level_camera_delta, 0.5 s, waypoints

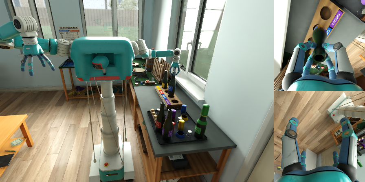R -510 244 744, 0 100 0, 99 0 14, 126, tips 0 -73 123, 72 0 123, 0 72 123, -72 0 123. L 377 490 1400, -1 100 1, -15 1 -99, 23, tips 0 18 122, 19 0 123, 0 -18 122, -18 0 123. Base. Camera 793, 1 44 90, 100 -2 0

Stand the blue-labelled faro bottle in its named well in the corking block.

R499501500t500500500i500500500m500500500r500500500 L500507521500530500485t500476485i466500476m500534476r534500476 B500500500
